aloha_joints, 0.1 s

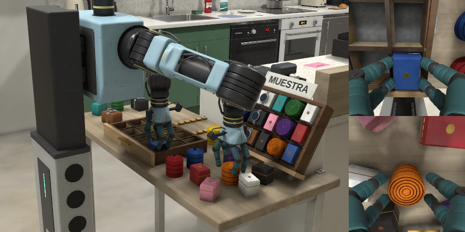R joints 61 76 -91 129 -115 72 147, 332 -272 57, 0 0 -100, 0 100 0, 55, tips 19 -36 131, 19 35 131, -19 35 131, -19 -35 131. L joints 77 13 -111 123 -113 77 25, 237 -9 64, -1 0 -100, 1 -100 0, 34, tips 19 25 130, 19 -25 131, -19 -25 131, -19 25 130. Torso joints 702. Base. Camera -554 -1282 662, 53 79 -32, 83 -55 1
[1.352, 0.226, -1.932, 2.139, -1.977, 1.349, 0.439, 0.30, 0.019, 0.025, 0.130, 0.019, -0.025, 0.131, -0.019, -0.025, 0.131, -0.019, 0.025, 0.130, 1.063, 1.328, -1.592, 2.244, -2.002, 1.255, 2.558, 0.49, 0.019, -0.036, 0.131, 0.019, 0.035, 0.131, -0.019, 0.035, 0.131, -0.019, -0.035, 0.131, 0.702, 0.000, 0.000, 0.000]

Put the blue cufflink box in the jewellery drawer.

[1.353, 0.226, -1.932, 2.139, -1.976, 1.349, 0.439, 0.18, 0.019, 0.023, 0.129, 0.019, -0.021, 0.130, -0.019, -0.021, 0.130, -0.019, 0.021, 0.129, 1.063, 1.328, -1.592, 2.244, -2.001, 1.255, 2.557, 0.40, 0.019, -0.031, 0.131, 0.019, 0.030, 0.131, -0.019, 0.030, 0.131, -0.019, -0.030, 0.131, 0.702, 0.000, 0.000, 0.000]
